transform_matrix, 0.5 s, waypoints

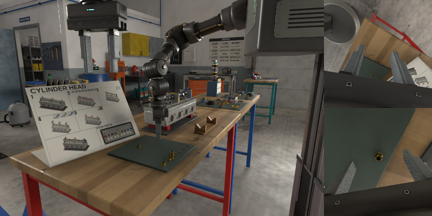R 468 -188 32, 0 0 -100, 32 -95 0, 88. L 447 281 335, 0 1 -100, 100 5 0, 48. Base. Camera 196 679 343, 27 -94 -21, -96 -28 0
right matrix: 0.947 0.323 0.000 0.468 0.323 -0.947 0.001 -0.188 0.000 -0.001 -1.000 0.032; gripper: 0.088
left matrix: -0.052 0.999 0.000 0.447 0.999 0.052 0.005 0.281 0.005 0.000 -1.000 0.335; gripper: 0.048
base: 0.000 0.000 0.000

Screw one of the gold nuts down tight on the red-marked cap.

right matrix: 0.947 0.320 0.001 0.468 0.320 -0.947 0.001 -0.189 0.002 0.000 -1.000 0.017; gripper: 0.030
left matrix: -0.052 0.999 -0.001 0.447 0.999 0.052 0.005 0.281 0.005 0.000 -1.000 0.335
